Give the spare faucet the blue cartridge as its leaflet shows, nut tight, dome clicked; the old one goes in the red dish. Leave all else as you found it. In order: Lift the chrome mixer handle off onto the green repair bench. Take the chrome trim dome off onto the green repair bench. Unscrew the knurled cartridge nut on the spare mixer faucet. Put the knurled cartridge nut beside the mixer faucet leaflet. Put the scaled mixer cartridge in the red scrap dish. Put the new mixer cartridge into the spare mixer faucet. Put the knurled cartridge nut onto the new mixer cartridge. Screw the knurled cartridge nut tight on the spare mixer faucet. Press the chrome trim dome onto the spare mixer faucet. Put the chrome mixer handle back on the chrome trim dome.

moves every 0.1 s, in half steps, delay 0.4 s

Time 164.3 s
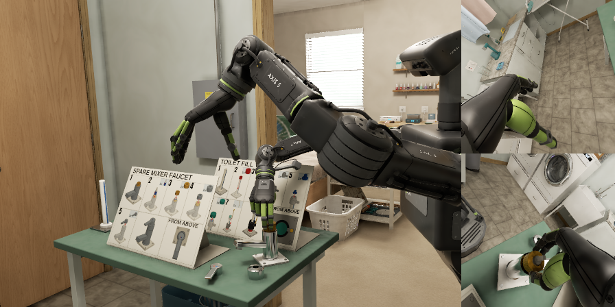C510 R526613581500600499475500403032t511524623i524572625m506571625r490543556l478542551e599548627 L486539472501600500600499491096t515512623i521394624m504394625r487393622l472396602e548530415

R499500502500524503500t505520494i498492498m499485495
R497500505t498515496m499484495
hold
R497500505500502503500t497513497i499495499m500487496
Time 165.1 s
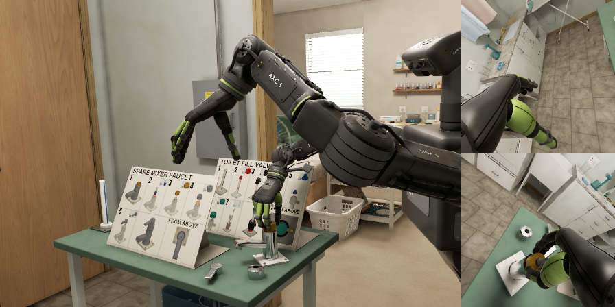C510 R527613580501600500435501424029t523527623i523568624m506572626r490543556l478542551e607546630 L487539471500600500600500491096t515512623i521394624m504394625r487393622l472396602e548530415

R500498503t496485500i500515500m500514499r500498504l500498503
Rt492482500i500516500m500511499l500499503
Rt493488500i500510500m500506499r500498507l501498506
Rt495496500i500502500r500500504l501500503
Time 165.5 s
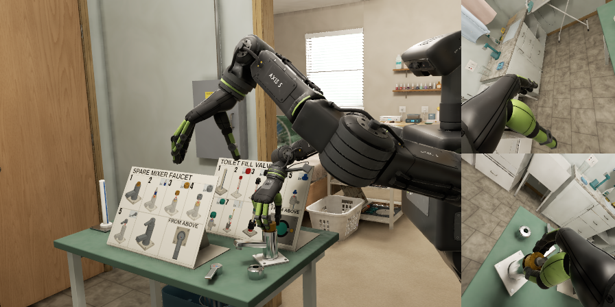C510 R527613580501600499434500425034t525524624i524572625m507575626r490543556l478542551e607546630 L487539472500600500600500491096t515512623i521394624m504394625r487393622l472396602e548530415

Rr500500504l500500503
Rl500500502
Rr500500502
R501494498r500500502
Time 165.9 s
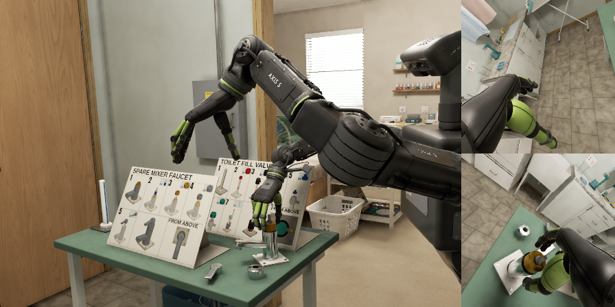C510 R527613581500600500434500425064t517508624i524587625m507586625r490541562l478540556e608547630 L487539472500600500600500491096t515512623i521394624m504394625r487393622l472396602e548530415

R502472497t499500500l501500501
R502446497r500499501
R502430497500492500500
R500430493500482500500l500499501
R492444480502458501500
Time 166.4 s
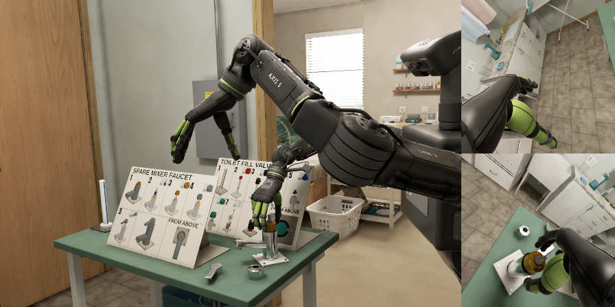C510 R526612581500600500434500425063t516508624i524586625m507586625r490541565l478540558e608546630 L487539472500600500600500491096t515512623i521394624m504394625r487393622l472396602e548530415

R485468462503432500500
R479488449501418498500
R477502442500414500500e395492448
R476514440500414500500e393500437
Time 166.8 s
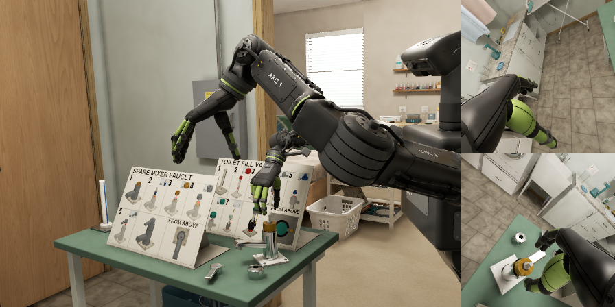C510 R526599580500600500442500419063t515508624i524586625m507586625r490540566l479539559e608544630 L487539472500600500600500491096t515512623i521394624m504394625r487393622l472396602e548530415

R477522438500414500500e389510425
R479540439500416500500e398520416
R478554441500416500500
R481578447502418501500
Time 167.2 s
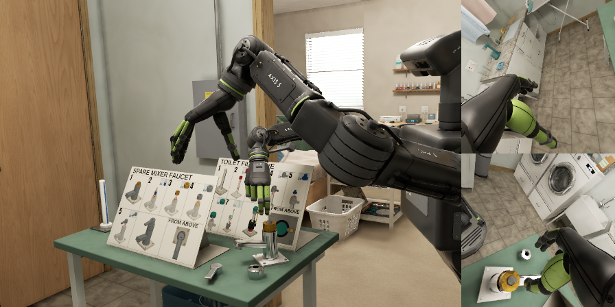C510 R521597569500600500499500400063t515508624i524586625m507586625r490540566l478539560e591542623 L486539472501600500600499491096t515512623i521394624m504394625r487393622l472396602e548530415

R483598454502424501500
R489600470502442501500
R496586485500460500500
R502552497499480502500
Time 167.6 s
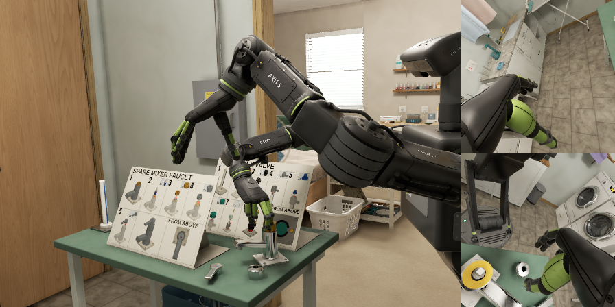C510 R516607557501600500558499418063t515508624i524586625m507586625r490540566l478539560e569545606 L487539471500600500600500491096t515512623i521394624m504394625r487393622l472396602e548530415

R504520501500494503500
hold
hold
R502496501500500500500
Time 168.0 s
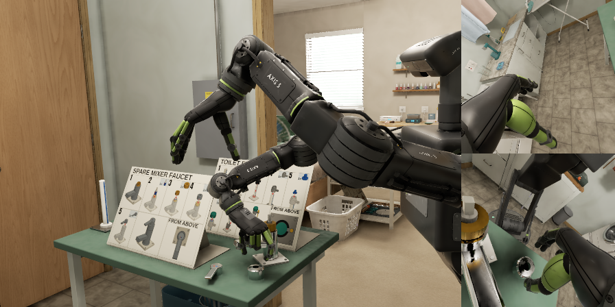C510 R514627551501600500584499446063t515508624i524586625m507586625r490540566l478539560e557557589 L486539471501600500600500491096t515512623i521394624m504394625r487393622l472396602e548530415

hold
R501504498t500503500i500498500
R500516497t500510500i500495500m500496500r500500499l501500499
R500528497t500503500i500498500m500499500r501500500l501500500
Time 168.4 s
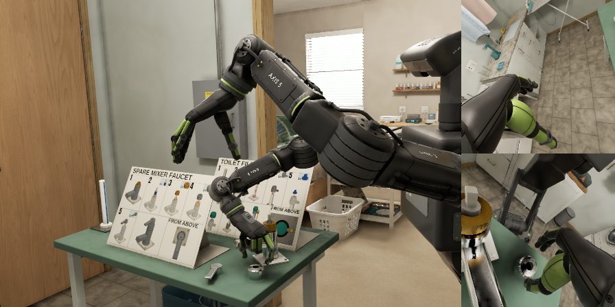C510 R514628551500600500585500447063t515508624i524586625m507586625r490540566l478539560e557558588 L487539471500600500600500491096t515512623i521394624m504394625r487393622l472396602e548530415

R500536500t500510500i500494500m500494500r500500499l500500499
R503536500t500497500i500499500m500498500r500500501l500500501
R503526500
R503516500
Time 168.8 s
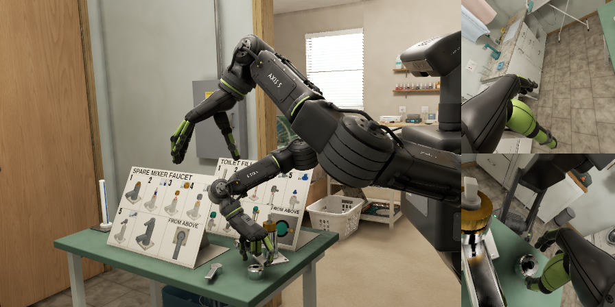C510 R513631551500600500585500447055t515514624i524583625m507584625r490540566l479539559e556559587 L487539471500600500600500491096t515512623i521394624m504394625r487393622l472396602e548530415

hold
hold
hold
Rt500505500i500495500m500495500
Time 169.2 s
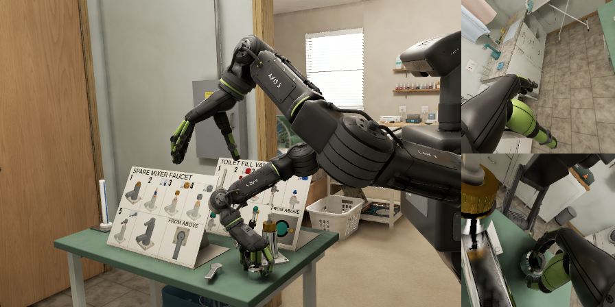C510 R513638551500600500585500447054t515512624i524581625m507581625r490540566l479539560e555564584 L487539471500600500600500491096t515512623i521394624m504394625r487393622l472396602e548530415

hold
Rt500505500i500495500m500495500
Rt500504500i500496500m500496500
Rt500499500i500496500m500496500
Rt500505500i500499500m500498500r500500499l500500499
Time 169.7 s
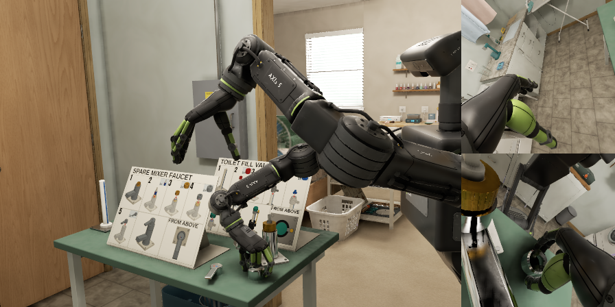C510 R513638551500600500585500447053t515512624i524580625m507580625r490540566l479539560e555564584 L487539471500600500600500491096t515512623i521394624m504394625r487393622l472396602e548530415

Rt502526495i499490498m499490497r500500497l500500498
Rt504544485i498481495m499482493l501500497
R504488501t505549479i497476493m499477491r500500497
R504460501i497475493r500500497l501501497
R503426502500492500500t506548478i497473492m499474490r500500497
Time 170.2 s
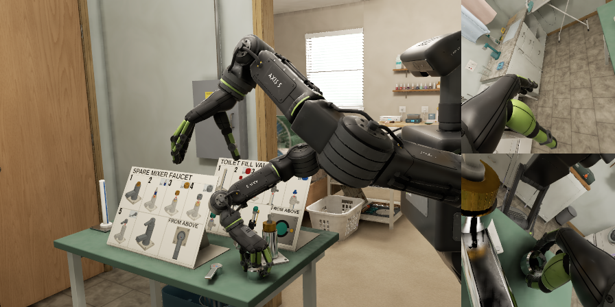C510 R513638551500600500585500447045t515515624i524575625m507575625r490540566l479539560e555564584 L487539471500600500600500491096t515512623i521394624m504394625r487393622l472396602e548530415

R505396506500474500500m500474490r500500497l500500498
R511382515500454500500i497472492r500500497l500500498
R519382533500434500500e501428496
R524394546501420498500t505548478r500501497l500501498e505418493
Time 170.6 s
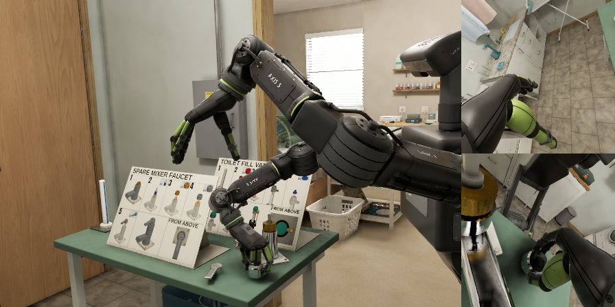C510 R513633551500600500585500448040t515520624i523575625m505575625r490540562l479540556e556560586 L487539471501600500600499491096t515512623i521394624m504394625r487393622l472396602e548530415

R525416554501412498500e511418498
R529438559501408498500e518430510
R531460561501410498500r500501499l500501499e526444523
R530472562501408498500e534444528
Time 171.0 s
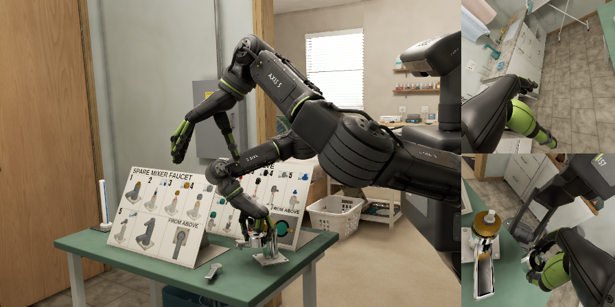C510 R515612555499600500597501477040t515520624i523575625m506575625r490540559l479540554e556549587 L487539471500600500600500491096t515512623i521394624m504394625r487393622l472396602e548530415

R528484561501408498500e538454536
R527498553501410498500r499501499l500501499e542470544
R522512545501412498500
R517526531502428501500
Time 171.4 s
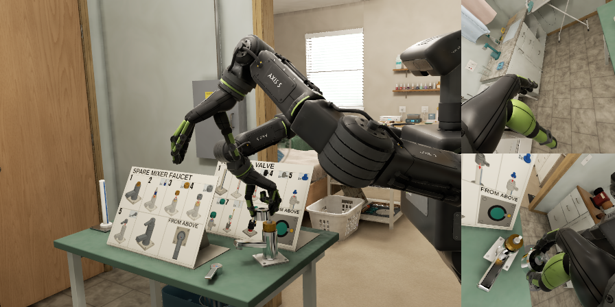C510 R521597569499600500587501549040t515520624i523575625m506575625r490541557l478541552e563529593 L487539471501600500600500491096t515512623i521394624m504394625r487393622l472396602e548530415

R510540514502460501500
R503540502
R501524498
hold
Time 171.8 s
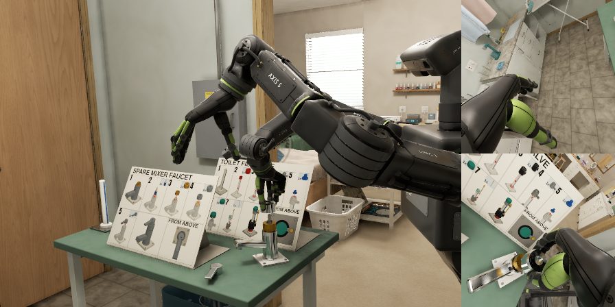C510 R526597579500600500545500589040t515520624i523575625m506575625r490542556l478542551e570525600 L487539471501600500600500491096t515512623i521394624m504394625r487393622l472396602e548530415

hold
hold
hold
R503504500499500502500
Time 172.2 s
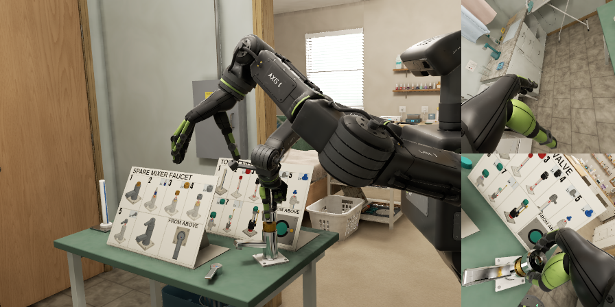C510 R526605581500600500529500596040t515520624i523575625m506575625r490542556l478542551e571528603 L487539471501600500600500491096t515512623i521394624m504394625r487393622l472396602e548530415

R500512500498500503500
R500520500
R503524500
R503522500
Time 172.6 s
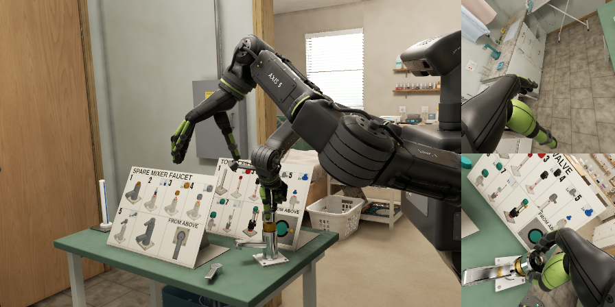C510 R527605581500600500529500596040t515520624i523575625m506575625r490542556l478542551e571528603 L487539471500600500600500491096t515512623i521394624m504394625r487393622l472396602e548530415

R503518500
hold
hold
R503498500
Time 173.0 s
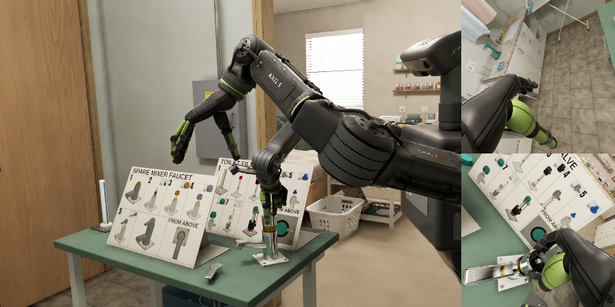C510 R526610581499600499529501596040t515520624i523575625m506575625r490542556l478542551e570531603 L487539471500600500600500491096t515512623i521394624m504394625r487393622l472396602e548530415

hold
hold
hold
R503508500
R503518500
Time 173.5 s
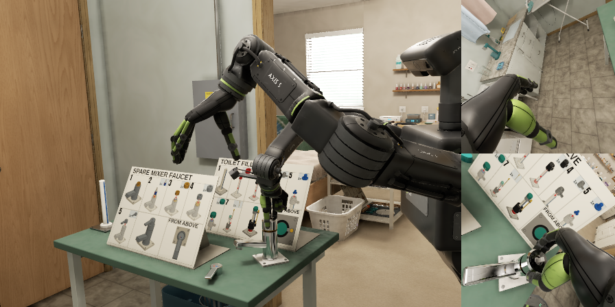C510 R526612581498600499529501596040t515520624i523575625m506575625r490542556l478542551e570532603 L487539471500600500600500491096t515512623i521394624m504394625r487393622l472396602e548530415

R503522500t504548478r500501500
R503524500
R503526500t506549477i498473492
R504524501498500499500
hold
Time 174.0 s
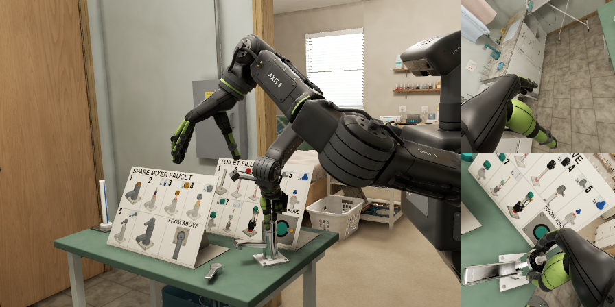C510 R526613580498600500529501596040t515520624i523575625m506574625r490542556l478542551e570532603 L487539471500600500600500491096t515512623i521394624m504394625r487393622l472396602e548530415

hold
R502506501
R502492501
R502490501
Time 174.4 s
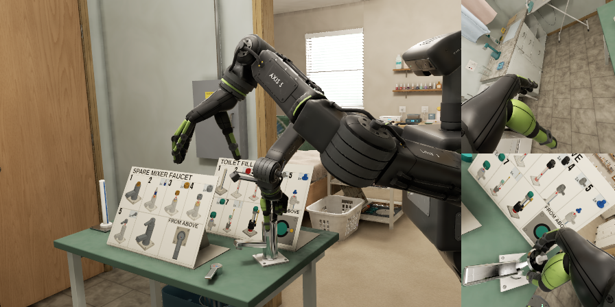C510 R526614580497600500530501595040t515520624i526574625m507574624r490543556l478542551e569533603 L487539471500600500600500491096t515512623i521394624m504394625r487393622l472396602e548530415

hold
hold
hold
Rt503539486i496480495m499481493
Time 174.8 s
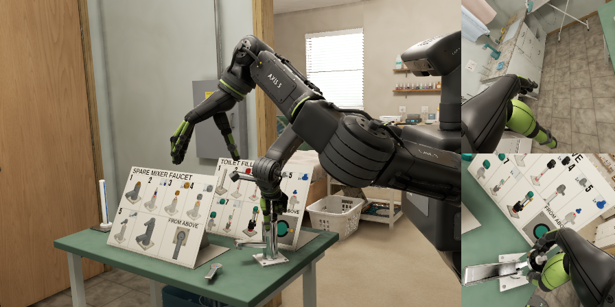C510 R526614580498600499530501596040t515520624i526574625m507574625r490543556l478542551e569533603 L486540471501600500600499491096t515512623i521394624m504394625r487393622l472396602e548530415

Rt501514497i499493499m500493498
Rt500499500i500501500m500501500
Rt500497500i501503500m500503500
Rt500496500i500505500m500505500
Rt500490499i499511500m500511500r500498504l501498503
Rt500493500i498506500m500508500r500499503l501497504
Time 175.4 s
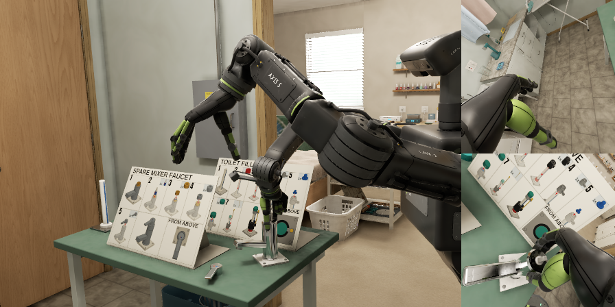C510 R526614581498600499530501596041t515519624i525574625m506574625r490543556l478542551e570533603 L487539471500600500600500491096t515512623i521394624m504394625r487393622l472396602e548530415

Rt500497500i498502500m500502500r500498507l500499504
Rt500501500l500499502
R503498500t500502500m500497500r500500504l500500502
R503492500r500500502
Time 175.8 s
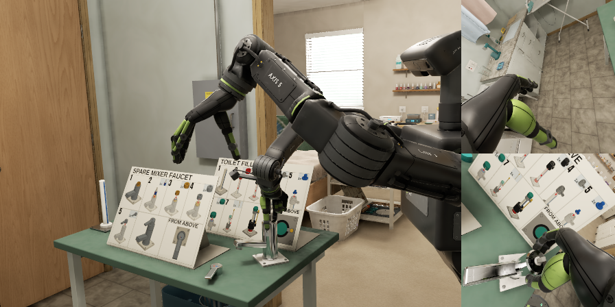C510 R526613581498600499529501596053t515513624i526581626m506581625r490542557l478542551e570532603 L487539471500600500600500491096t515512623i521394624m504394625r487393622l472396602e548530415

R503468500r500500502l501500502
R503442500500498500500t500501500e513468499
R500426497500490500500l500500502
R492426494500478500500r500500501l500500502
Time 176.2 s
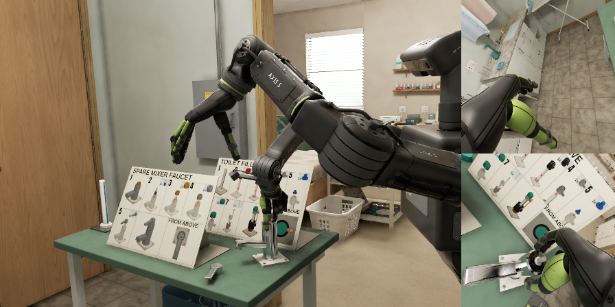C510 R526613581498600499529501596058t515510624i524583626m506583625r490541564l478540556e570532604 L487539471500600500600500491096t515512623i521394624m504394625r487393622l472396602e548530415

R468446483500452500500
R443468473501428498500
R426488463503416500500
R417504459502416501500
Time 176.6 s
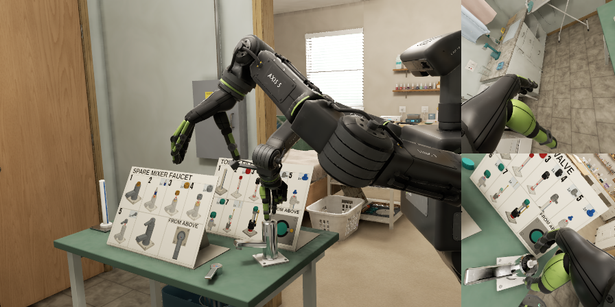C510 R526601580498600499524502597057t515511624i524583626m506582625r490540565l478540558e574525604 L487539471500600500600500491096t515512623i521394624m504394625r487393622l472396602e548530415

R412520455502414501500e481512485
R413532457502414501500
R415550458500414503500
R420570461499418502500
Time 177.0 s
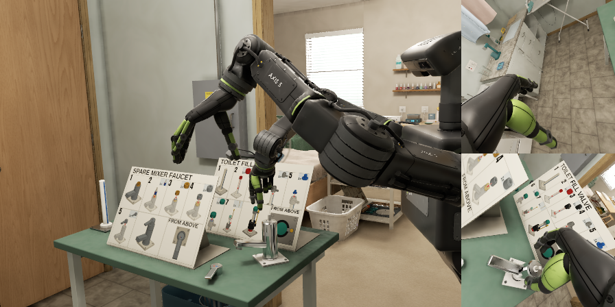C510 R513595574500600499472501596056t515511624i524583626m506582625r490540566l478539559e572524602 L487539471500600500600500491096t515512623i521394624m504394625r487393622l472396602e548530415

R432592467499424502500
R450604474500434503500
R471602485499452504500
R489586492498470503500
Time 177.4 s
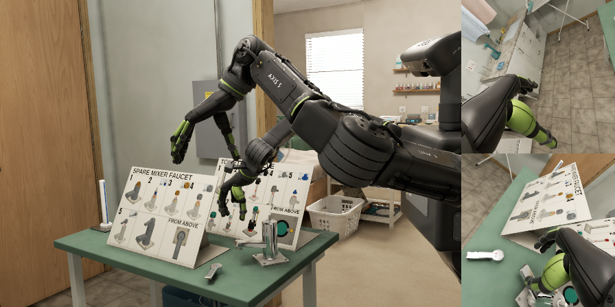C510 R496602566501600500426501567056t515511624i524583626m506582625r490540566l478539559e569528600 L487539471500600500600500491096t515512623i521394624m504394625r487393622l472396602e548530415

R498550499499486502500
hold
hold
hold
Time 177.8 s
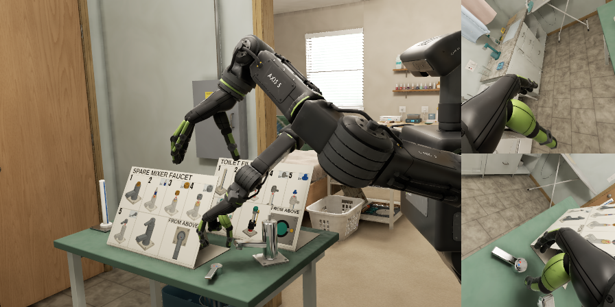C510 R484623561501600501403501525056t515511624i524583626m506582625r490540566l478539559e564542598 L486539471500600500600500491096t515512623i521394624m504394625r487393622l472396602e548530415

hold
hold
hold
R500500500
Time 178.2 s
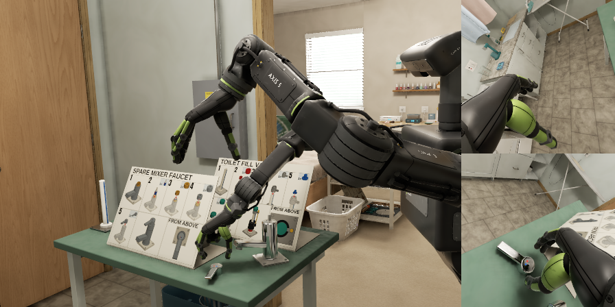C510 R484629560500600500402500519056t515511624i524583626m506582625r490540566l478539559e563546598 L487539471500600500600500491096t515512623i521394624m504394625r487393622l472396602e548530415

hold
R503498500
hold
hold
R503500500500506500500t500504500i500498500m500498500
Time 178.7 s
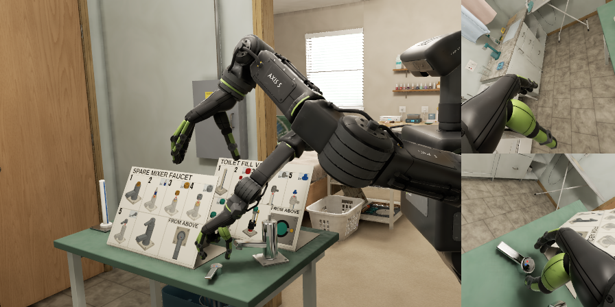C510 R483629560500600500402500519056t515511624i524583626m506582625r490540566l478539559e563546598 L487539471500600500600500491096t515512623i521394624m504394625r487393622l472396602e548530415

R503508500500512500500t501520497i499490499m500491498r500500498l501500499
R504526498500512500500t500506500i500497500m500498500r500500499l501500500
R504542498t501521496i499489498m500489498r500500498l500500499
R503540500t499492501i501501500m500501501r500500501l500500501
R502526501500502500500m500502501
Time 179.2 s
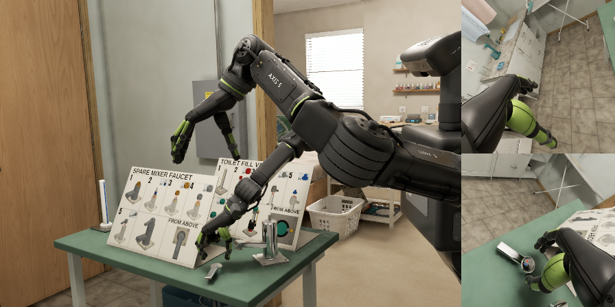C510 R484630561500600500403500524047t515518624i523579625m506579625r490540566l479539559e562547598 L487539471500600500600500491096t515512623i521394624m504394625r487393622l472396602e548530415

R504516501t499488502i501505501m500505502
R501504498t500495501m500502501
Rt500499500i500501500
R503496500
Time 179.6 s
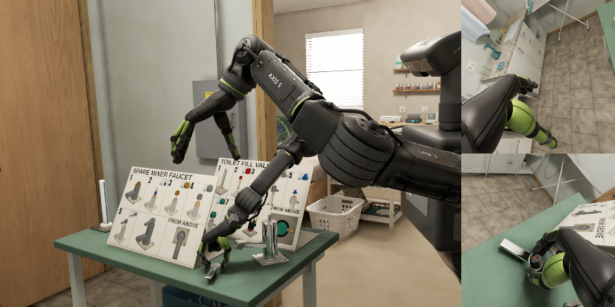C510 R484637560500600500404500527037t515523623i524575625m506575624r490540565l479539559e561550596 L487539471500600500600500491096t515512623i521394624m504394625r487393622l472396602e548530415

hold
hold
hold
R502496501
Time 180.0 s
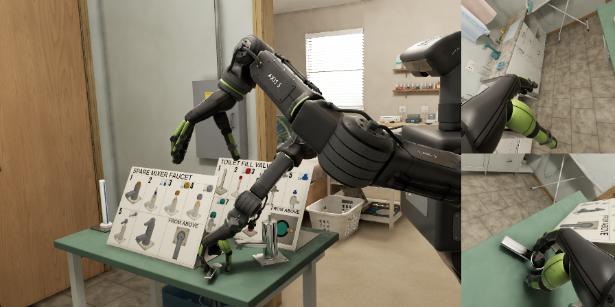C510 R484639560501600500404501527048t515515625i524578625m506578626r490540566l479539560e561552596 L487539471501600500600500491096t515512623i521394624m504394625r487393622l472396602e548530415

hold
R503496500
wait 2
Rt500505500i500495500m500494499
hold
Rt500505500i500495500m500494500
Rt500504500i500495500m500495500
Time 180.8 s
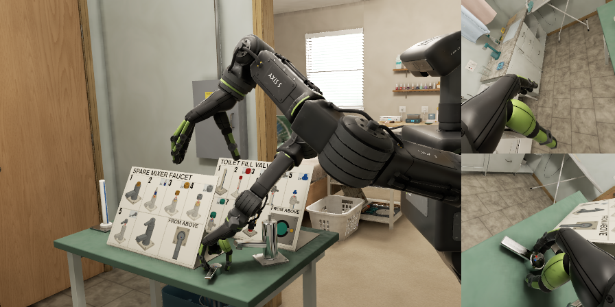C510 R484639560501600500404501527048t515516624i524578625m506578626r490540566l479539560e561552596 L487539471500600500600500491096t515512623i521394624m504394625r487393622l472396602e548530415

Rt500504500i500495500m500495500
Rt500504500i500495500m500495500
Ri499499500m500498500
Rt501512497i499496499m500495498r500500498l500500498
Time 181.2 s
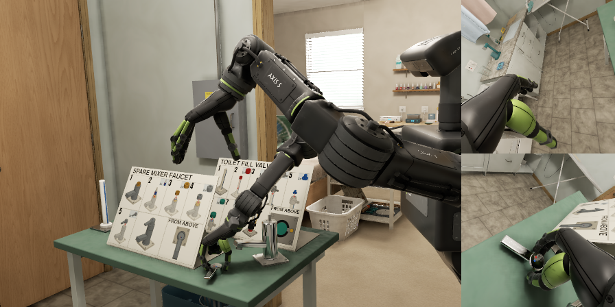C510 R484639560501600500404501527037t515521624i524573625m506572625r490540566l479539560e561552596 L487539471500600500600500491096t515512623i521394624m504394625r487393622l472396602e548530415

Rt502521494i499492497m500491496r500500497
Rt502523493i499489497m499490496r500500497l501500497
R503480500t502522494i498488497m499488496r500500497
R503448500r500500497l501501498
R506412502500506503500t501521494r500500497l500500498
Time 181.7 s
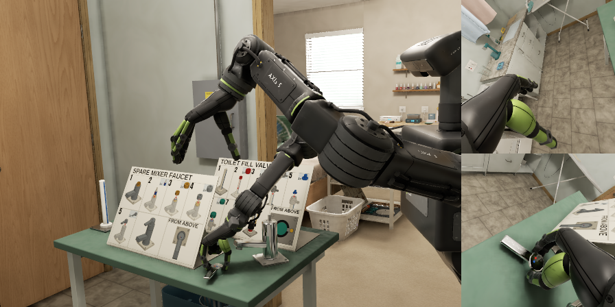C510 R484639560501600500404501527032t515523624i524570625m506569625r490540565l479540559e561552596 L487539471500600500600500491096t515512623i521394624m504394625r487393622l472396602e548530415

R517382507500516503500t501522494r500500497l500500498
R536372515500530500500
R559376527498540499500r500501497l500501498
R583394538500550497500
